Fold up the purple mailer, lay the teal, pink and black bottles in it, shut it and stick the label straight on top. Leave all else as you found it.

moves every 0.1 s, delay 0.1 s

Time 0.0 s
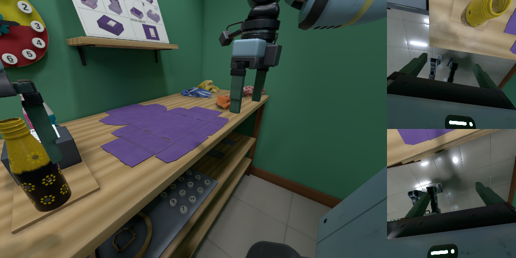C526 R535528335500600499565500576110e603488302 L451529277500600501566499576110e422505212 E451526

hold
R500498500 L500498500
R501494499e502498504 L501494499e500499502
R501488499e504494506 L501488499e501496503
R501483499e503487505 L501483499e502490502
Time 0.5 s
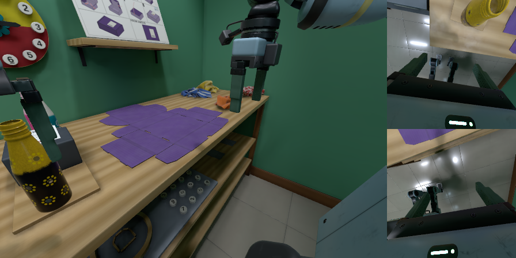C526 R535528336500600499565501576110e603490304 L451529277500600501566499575110e422507213 E451526

R501479500e502482504 L501478500e504486502
R500475500e502479502 L501474500500500501500e506482501
R500474500500500501500e501478501 L501474500e506480500
R500476500e501478501 L500477500e505481499
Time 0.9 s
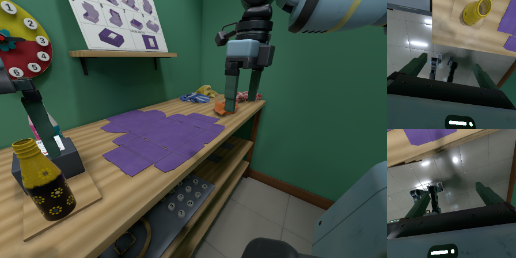C526 R532528338499600499565501576110e600493308 L448529280499600501566500576110e421511217 E451526

R500478500e501478501 L500478500e504480498
R500480500e500478500 L500479500e504480498
R500479500e500478500 L499479500e504480498
R500479500e500478500 L500479500e504479498
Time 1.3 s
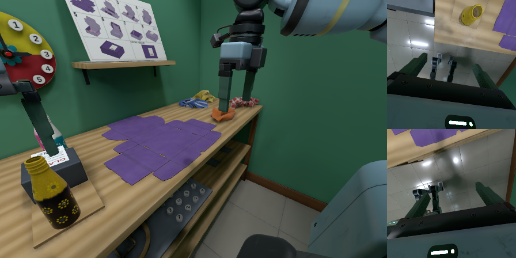C526 R529529340499600499565501576110e598493310 L445530282500600501566500575110e421512218 E451526

R499478500e500478500 L500479500e505478497
R499480500e499479500 L500480501e504479498
R500480500e500480500 L499480501e504480498
R500480500e500480500 L499480500e504480498
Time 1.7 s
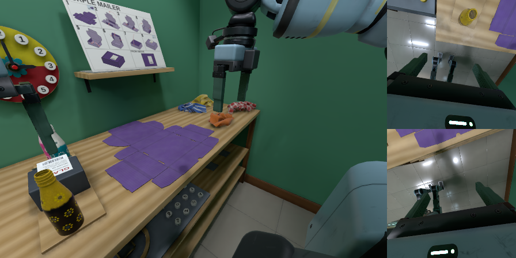C526 R527530342499600499565501576110e596493312 L443531284500600501566500575110e421513219 E451526

R500481500e499480500 L500481500e503480498
R499479501e499480500 L500479500e504479498
R499479501e499480500 L500480500e504480498
R500481500e499481500 L499481501e503481498
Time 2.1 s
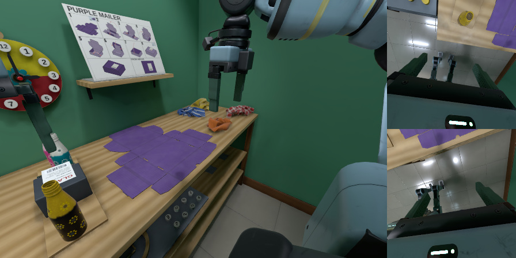C526 R525530344499600499565501576110e594494314 L441531286499600501566500575110e421513220 E451526

R500481500e499481500 L499481501e504480499
R500480500e499481501 L500480500e504480499
R500480500e499481501 L501480500e503480499
R499482501500500499500e499481502 L500482501e502480498
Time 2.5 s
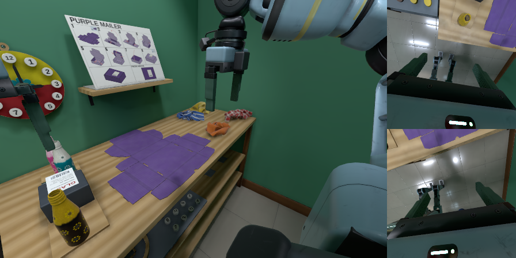C526 R523530346499600499565501576110e592495316 L439532288499600501566500575110e421513221 E451526

R499487501e500483503 L499487501500500499500e500483498
R499492501e500491503 L499492500
L499498500
R500500500
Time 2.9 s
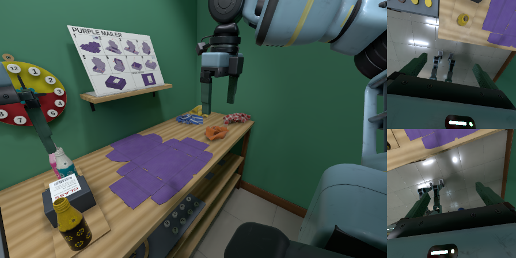C526 R522533347500600499565500576110e590496318 L437534289500600501566499575110e420514222 E451526

hold
hold
hold
E503501
E520507
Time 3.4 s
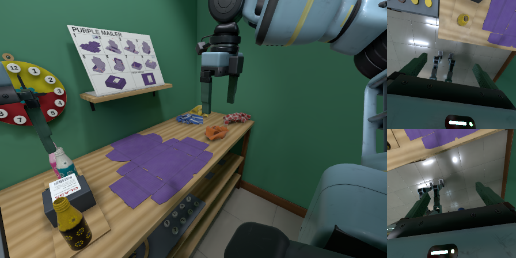C526 R522532347500600499565500576110e590496318 L437534289500600501566499575110e420514222 E451526

E550517
E585530
E613540
E628545
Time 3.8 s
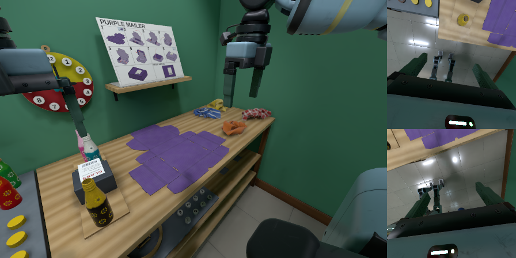C531 R548531340500600499581500559110e608494296 L453532303501600501581499559110e421513241 E464530

E627545
E611539
E580528
hold
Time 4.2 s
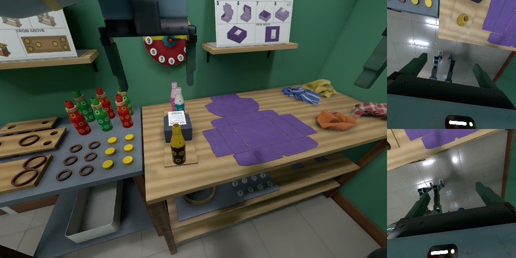C542 R601526301500600499600500507110e629490232 L501528320501600500600499507110e441508285 E496542

hold
hold
hold
hold
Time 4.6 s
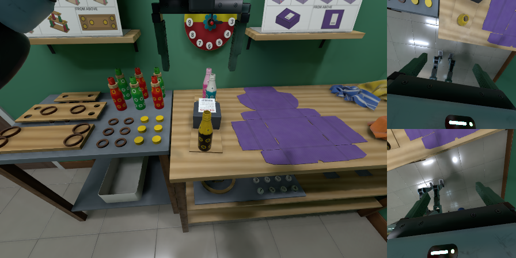C544 R606526294500600499600500500110e629489223 L507527320501600500600499500110e445508289 E500543

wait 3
B501498500
B502495500
B502492501
B503489501
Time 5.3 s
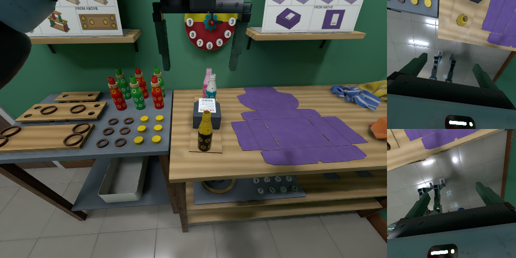C544 R606526294500600499600500500110e629489223 L507527320501600500600499500110e445508289 E500543

B504486501
B505483502
B506481502
B506479502
